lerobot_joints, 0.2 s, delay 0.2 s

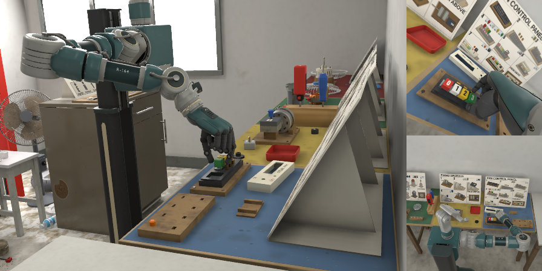R joints 42 93 -58 122 57 -44 45, 451 -357 57, 1 1 -100, 100 -1 1, 16, tips 15 25 124, 15 69 126, 6 43 69, -10 41 60, -22 40 54. Torso joints 631. Camera 824 -1332 383, -38 89 -24, 92 38 -6
{"j1.pos": 41.8, "j2.pos": 93.3, "j3.pos": -58.4, "j4.pos": 121.6, "j5.pos": 57.1, "j6.pos": -44.0, "j7.pos": 44.7, "grip.pos": 17, "thumb_x.pos": 15.1, "thumb_y.pos": 24.6, "thumb_z.pos": 124.4, "index_x.pos": 15.5, "index_y.pos": 68.7, "index_z.pos": 125.6, "middle_x.pos": 6.4, "middle_y.pos": 43.5, "middle_z.pos": 68.6, "ring_x.pos": -10.2, "ring_y.pos": 41.4, "ring_z.pos": 60.0, "little_x.pos": -21.8, "little_y.pos": 40.2, "little_z.pos": 54.3, "t1.pos": 630.9}

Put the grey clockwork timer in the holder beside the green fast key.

{"j1.pos": 42.6, "j2.pos": 94.0, "j3.pos": -57.3, "j4.pos": 122.1, "j5.pos": 59.3, "j6.pos": -45.2, "j7.pos": 43.4, "grip.pos": 18, "thumb_x.pos": 15.3, "thumb_y.pos": 24.2, "thumb_z.pos": 124.4, "index_x.pos": 15.5, "index_y.pos": 68.8, "index_z.pos": 125.6, "middle_x.pos": 6.5, "middle_y.pos": 43.0, "middle_z.pos": 73.8, "ring_x.pos": -10.2, "ring_y.pos": 39.4, "ring_z.pos": 64.0, "little_x.pos": -21.0, "little_y.pos": 38.7, "little_z.pos": 59.2, "t1.pos": 630.9}
